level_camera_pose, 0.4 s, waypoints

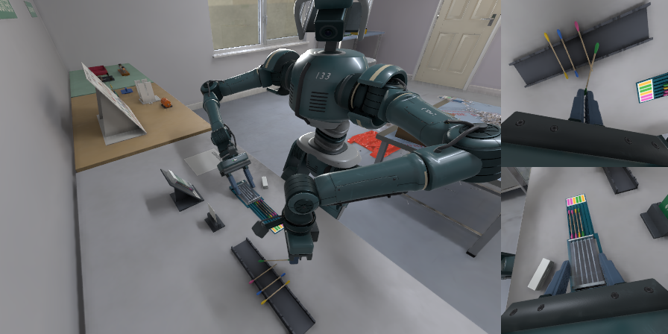R -40 535 614, 40 72 -57, -82 0 -57, 52. L 86 504 317, 0 100 -1, -1 1 100, 4. Base. Camera 558, -2 58 81, 100 4 0
R490634404540572443418500443052 L522626329500600499499501600004 B500500500

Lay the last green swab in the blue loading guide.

R490634404540571442418500443044 L515626351500600500549500587006
